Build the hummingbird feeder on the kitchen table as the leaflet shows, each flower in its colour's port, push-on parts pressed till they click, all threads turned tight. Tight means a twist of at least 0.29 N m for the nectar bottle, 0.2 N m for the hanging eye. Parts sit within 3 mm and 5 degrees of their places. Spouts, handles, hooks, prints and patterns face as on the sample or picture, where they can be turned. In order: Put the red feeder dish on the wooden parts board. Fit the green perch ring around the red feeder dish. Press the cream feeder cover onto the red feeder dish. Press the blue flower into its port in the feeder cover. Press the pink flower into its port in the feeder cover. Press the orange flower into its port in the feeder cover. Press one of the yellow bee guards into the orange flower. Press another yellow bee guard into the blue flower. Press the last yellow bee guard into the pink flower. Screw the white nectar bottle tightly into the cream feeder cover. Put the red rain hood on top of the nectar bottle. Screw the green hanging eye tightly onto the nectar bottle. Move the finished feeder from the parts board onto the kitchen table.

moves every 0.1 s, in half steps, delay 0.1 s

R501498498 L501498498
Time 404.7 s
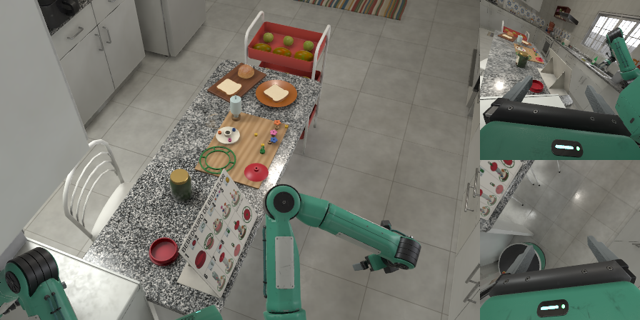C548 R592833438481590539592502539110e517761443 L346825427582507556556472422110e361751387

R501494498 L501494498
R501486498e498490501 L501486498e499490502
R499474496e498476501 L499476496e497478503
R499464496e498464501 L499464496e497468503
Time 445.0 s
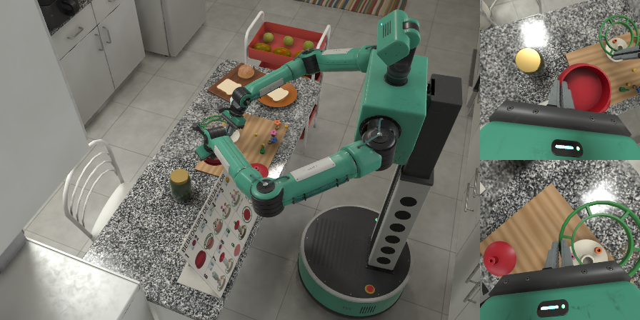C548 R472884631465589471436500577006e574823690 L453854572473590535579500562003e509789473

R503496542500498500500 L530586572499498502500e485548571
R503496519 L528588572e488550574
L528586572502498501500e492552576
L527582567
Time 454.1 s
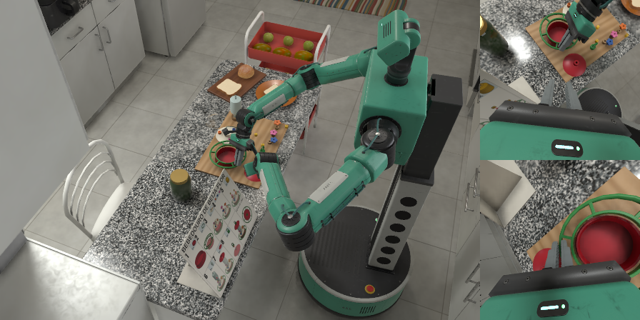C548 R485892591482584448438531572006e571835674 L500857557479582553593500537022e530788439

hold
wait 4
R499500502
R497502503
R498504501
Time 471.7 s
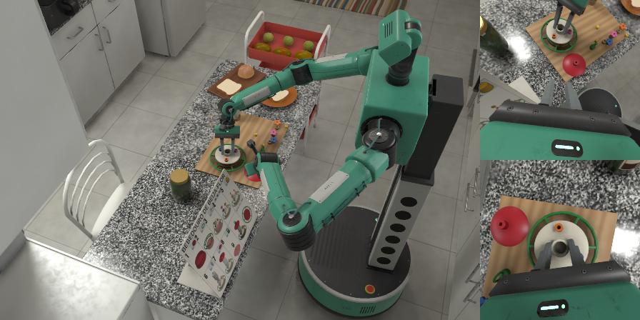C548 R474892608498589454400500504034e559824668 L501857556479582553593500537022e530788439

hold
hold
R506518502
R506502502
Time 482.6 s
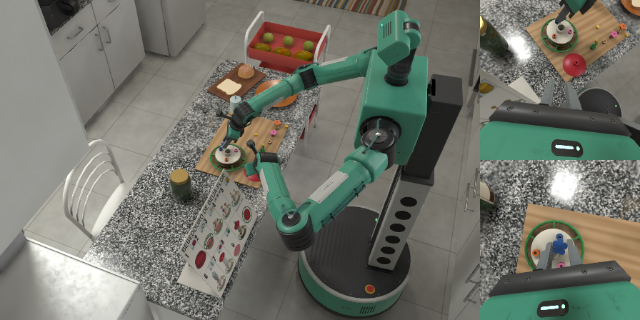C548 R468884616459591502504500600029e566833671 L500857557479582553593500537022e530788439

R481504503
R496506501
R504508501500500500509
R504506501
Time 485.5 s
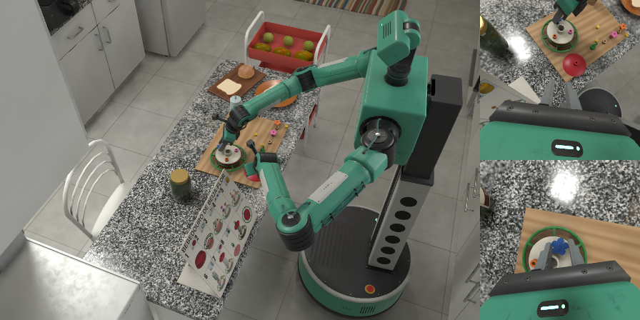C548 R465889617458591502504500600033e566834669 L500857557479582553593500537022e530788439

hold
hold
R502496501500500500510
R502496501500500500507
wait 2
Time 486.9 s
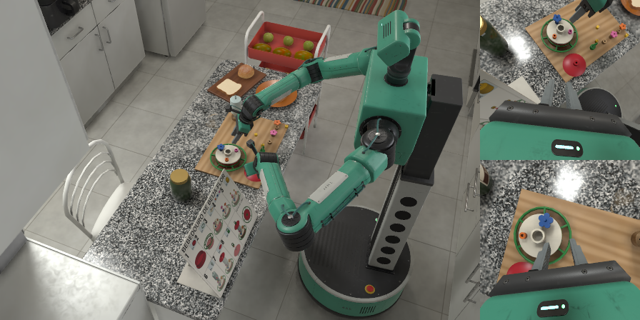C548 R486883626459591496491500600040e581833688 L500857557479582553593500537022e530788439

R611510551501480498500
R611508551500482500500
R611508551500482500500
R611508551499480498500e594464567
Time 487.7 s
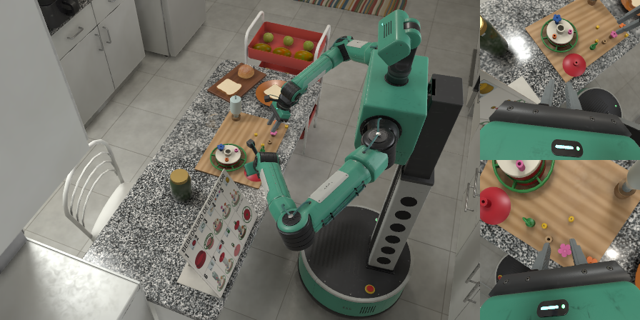C548 R527887645462591487466500594040e618824714 L500857557479582553593500537022e530788439

R515524506500498500500
R504514501
hold
hold
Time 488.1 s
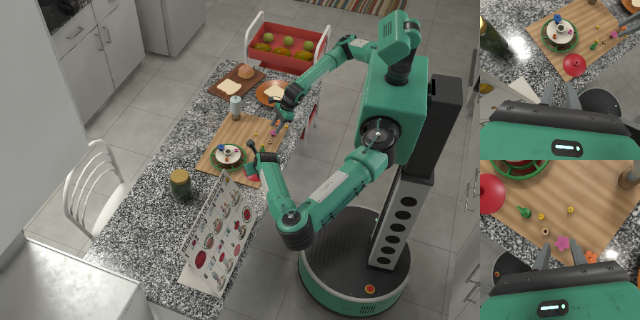C548 R529891646462591486465500594040e620824714 L500857557479582553593500537022e530788439

hold
hold
hold
R501498498
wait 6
R498516501500502500504
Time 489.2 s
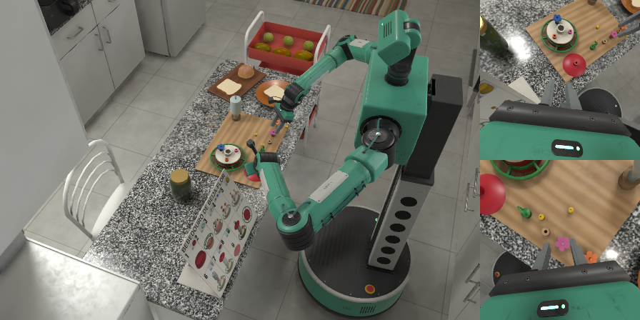C548 R529891646462591486465500594040e620824714 L500857557479582553593500537022e530788439

R493530504
R495536503500502500500
R499530504
R502518501
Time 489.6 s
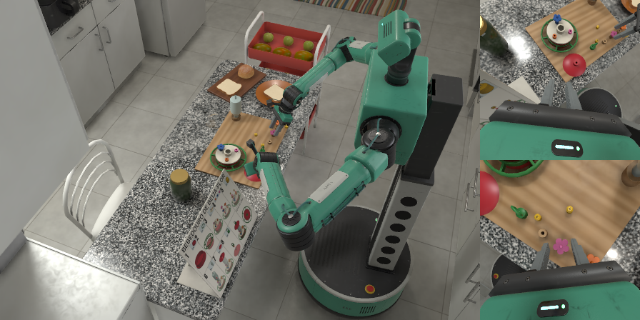C548 R528897647462592487467500594044e619827712 L500857557479582553593500537022e530788439

hold
hold
hold
R500498500500500500497
R500498500500500500496
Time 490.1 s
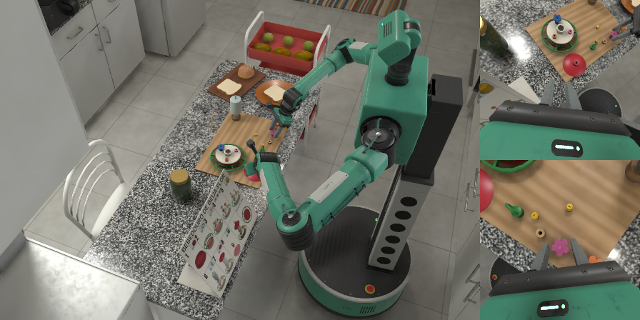C548 R528899647462592487467500594044e619827712 L500857557479582553593500537022e530788439

hold
R502498499500500500497
hold
R502498499500500500497
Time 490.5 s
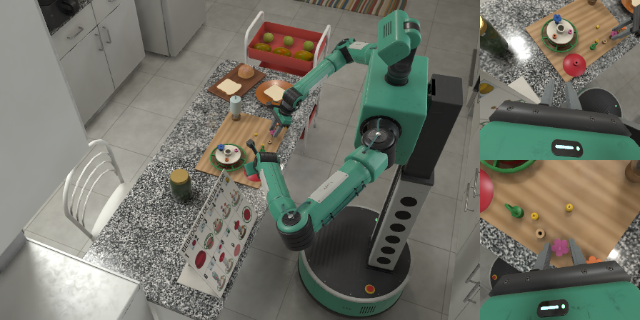C548 R528899647462592487467500594037e619827712 L500857557479582553593500537022e530788439

hold
R502498501500500500497
hold
hold
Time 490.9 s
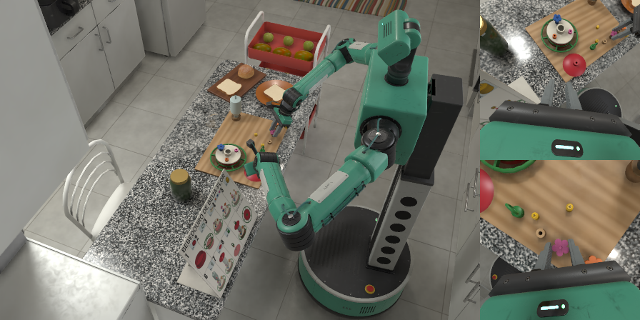C548 R528899647462592487467500594032e619827712 L500857557479582553593500537022e530788439

R502498499499500502497
hold
R502498501500500500500
hold
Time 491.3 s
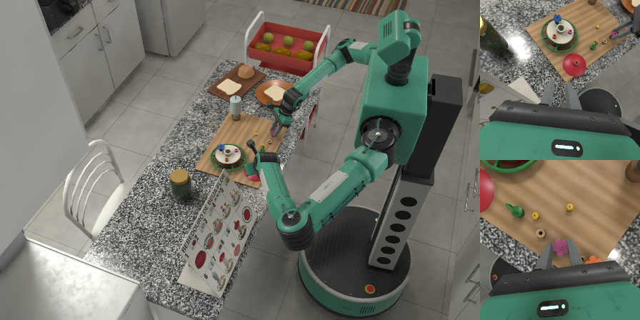C548 R528899647462591486467500594030e619827712 L500857557479582553593500537022e530788439

R500498500500500500497
R502500499500500500496
R502488499500500500509
R501468498500500500497
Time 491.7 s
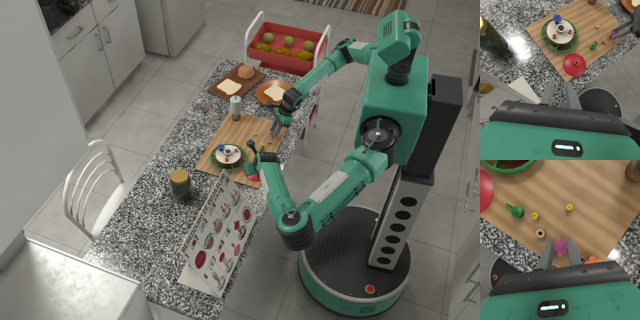C548 R528899647462592487467500594028e619827712 L500857557479582553593500537022e530788439

R485454488500502500509
R459456466e448504484
R434464445500502500500e420516466
R417472430e404526449
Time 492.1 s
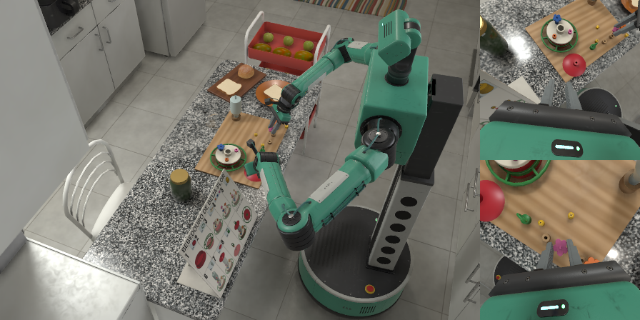C548 R522890642462592487468500595028e610828709 L500857557479582553593500537022e530788439

R409476423500502500500e397528437
R406474420501504502500e397522430
R414476427
R426478436499502502500
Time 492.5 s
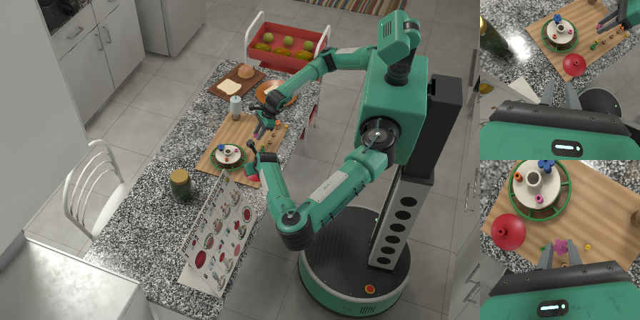C548 R505886628462592488469500595028e594832699 L500857557479582553593500537022e530788439

R443486451
R461494467500502500500
R480500482
R493500494
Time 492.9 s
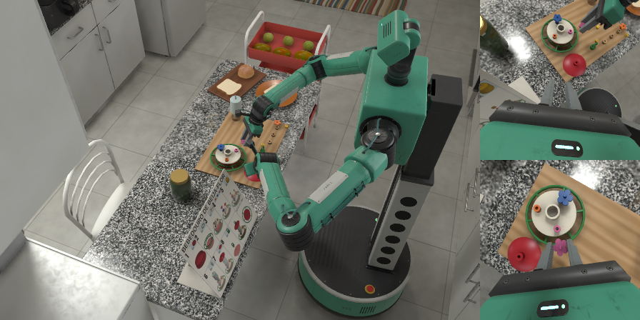C548 R491883616462592488471500596028e580833687 L500857557479582553593500537022e530788439

hold
hold
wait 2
R504500501
hold
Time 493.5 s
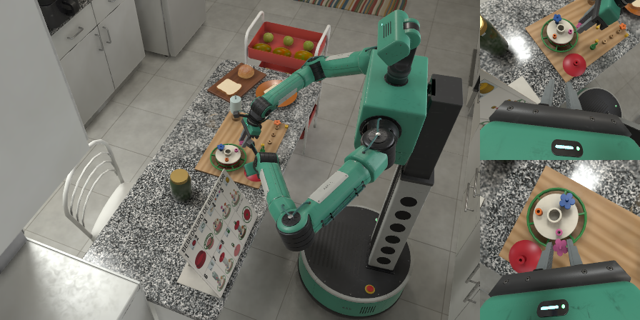C548 R490883616462592488471500596028e580833687 L500857557479582553593500537022e530788439

R503498503
hold
hold
hold
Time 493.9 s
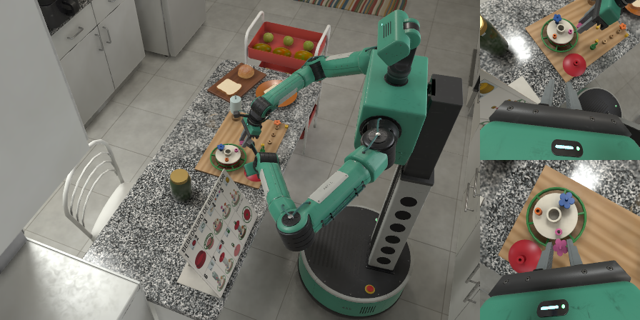C548 R491884616462592488471500596028e580833687 L500857557479582553593500537022e530788439

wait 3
R487500494
R474502491
R466504487
R468504489
R481504493
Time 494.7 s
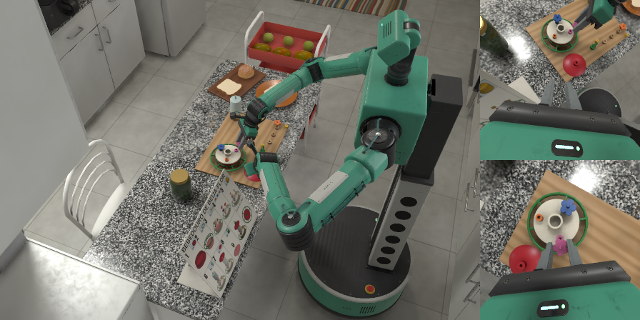C548 R485885614462592488471500596029e575833682 L500857557479582553593500537022e530788439

R494506498
R501506502499500502509
R503506503
R504508501500500500509
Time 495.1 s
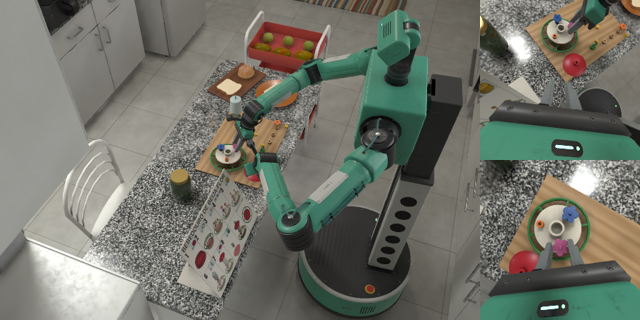C548 R483886613461591488471500596032e575834681 L500857557479582553593500537022e530788439

R502508501
hold
R502498501500500500509
hold
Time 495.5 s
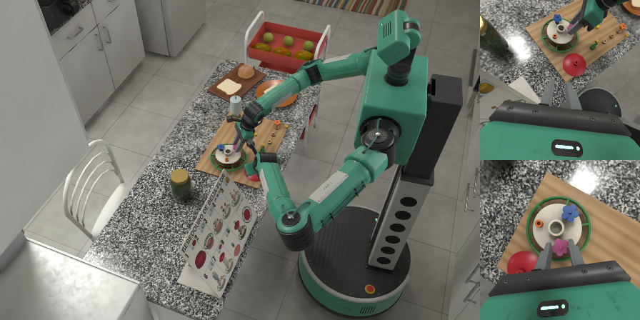C548 R483888613462592488471500596033e575834681 L500857557479582553593500537022e530788439

hold
R504504501499500502506
R502510501
R502512501
R502510501
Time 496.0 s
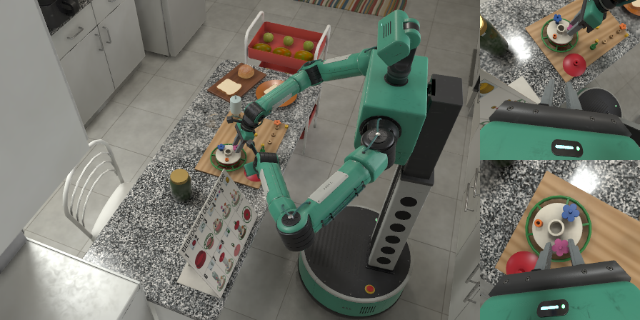C548 R483889613461591488471500596033e575835681 L500857557479582553593500537022e530788439

R503510503
hold
hold
hold
R503502503
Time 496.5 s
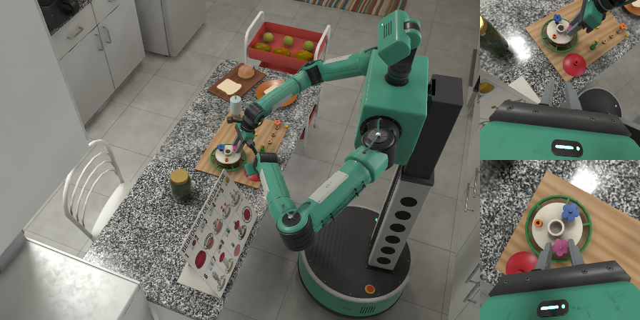C548 R483889613461591488471500596033e575835681 L500857556479582553593500537022e530788439

R503498503
R503496503
hold
R502496501500500500500
hold
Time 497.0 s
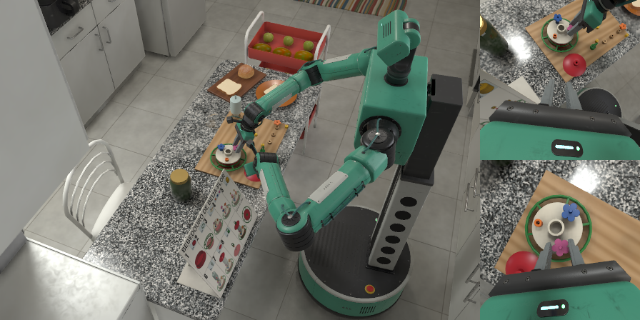C548 R483889614461591488471500596033e575835681 L500857557479582553593500537022e530788439

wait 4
R502496501
hold
hold
hold
R502496501500500500510
R502496501500500500507
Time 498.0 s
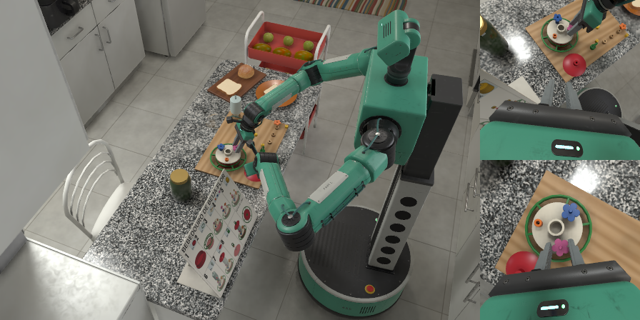C548 R483889613462592488471500596033e575834681 L500857557479582553593500537022e530788439

hold
hold
R503488503
R505470504
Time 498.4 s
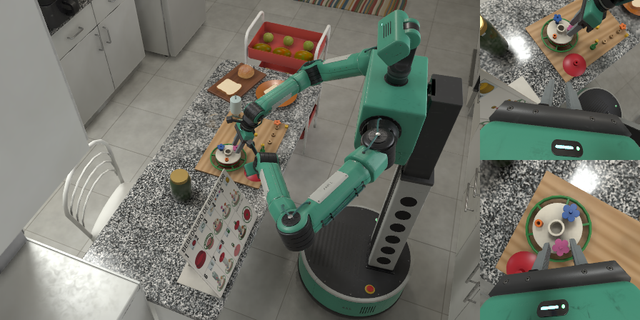C548 R483889613462592488471500596040e575834681 L500857557479582553593500537022e530788439

R520464518499498502500
R544476543499496502500
R567492566500494500500
R580502580500492500500
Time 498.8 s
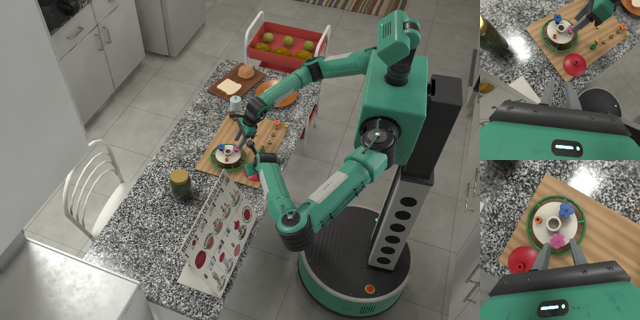C548 R487883617461591488469500595040e579832687 L500857556479582553593500537022e530788439

R587506586498492499500
R588508588498492499500
R586508588500492500500
R586508588500492500500
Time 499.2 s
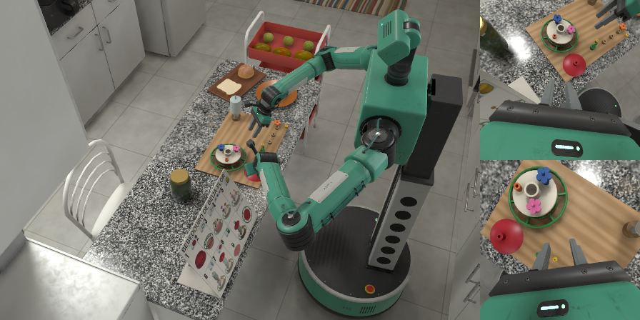C548 R507885638462591485463500593040e603828707 L500857557479582553593500537022e530788439

R587506586500492500500e595452561
R587506586500492500500
R582506580500492500500
R572506569500492500500
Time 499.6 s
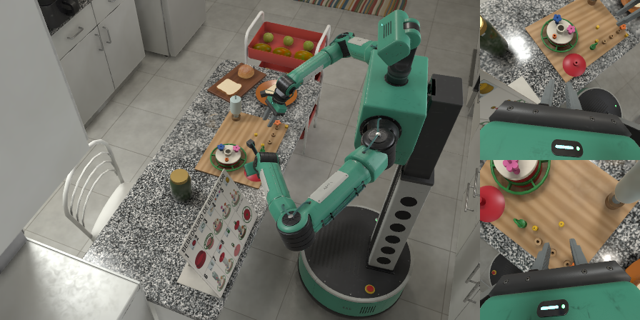C548 R525886656462591483458500591040e624817718 L500857557479582553593500537022e530788439

R550512551500494500500
R528524528
R510524509
R504512501
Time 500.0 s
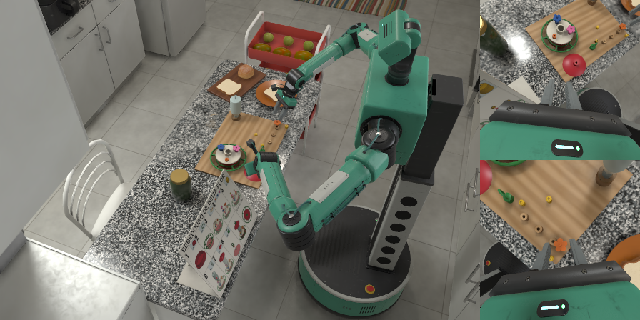C548 R534890665463591481455500589040e632813721 L500857557479582553593500537022e530788439

hold
hold
hold
hold
hold
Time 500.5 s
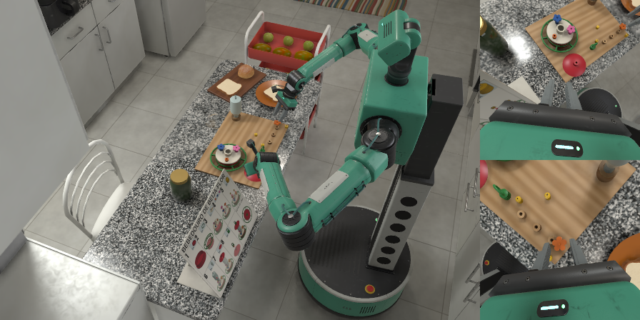C548 R534891666463591481455500589040e632813721 L500857557479582553593500537022e530788439

R499500498
hold
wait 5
R501504496500488500504
R502510494500478500500
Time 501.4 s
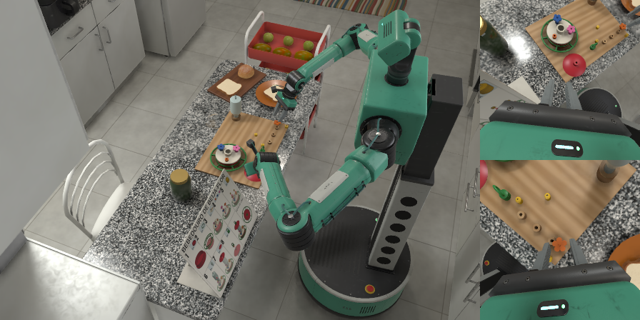C548 R533891665463591481454500589041e631813720 L500857557479582553593500537022e530788439

R502516494500472500500
R502520494500472500500
R501526496500482500500
R501526496500492500500
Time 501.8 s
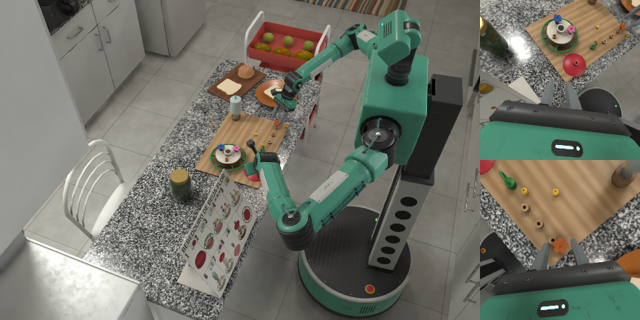C548 R533895664467591474438500579044e629815720 L500857557479582553593500537022e530788439

R502518499
hold
hold
hold
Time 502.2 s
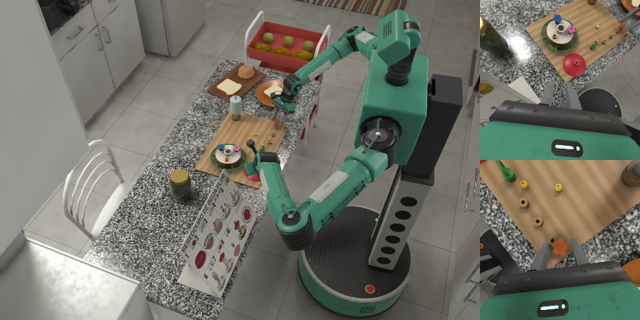C548 R533899664468591474437500578044e629816719 L500857557479582553593500537022e530788439

R502498499500500500497
R502498499500500500496
hold
R500498500
hold
R500498500500500500497
hold
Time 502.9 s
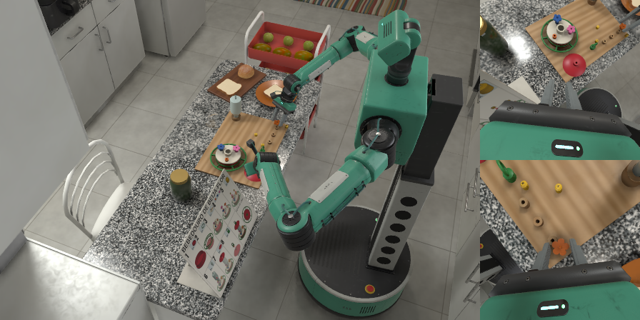C548 R533898664468591474437500578037e629816719 L500857557479582553593500537022e530788439

R502498499500500500497
hold
R502498499500500500497
hold
